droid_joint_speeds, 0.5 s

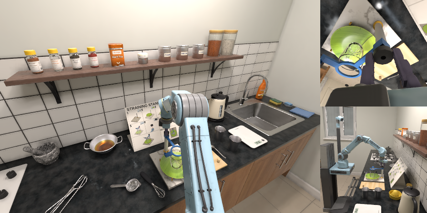R joints 22 41 6 80 -23 68 -91, 624 -185 178, 1 0 -100, 84 -54 1, 32. Torso joints 576. Base. Camera 22 145 731, 79 -38 -48, -43 -90 0

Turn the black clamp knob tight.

[-0.33, 0.05, -0.50, -0.10, 0.36, 0.06, 1.76, 1.00, 0.000, 0.000, 0.000, 0.000]
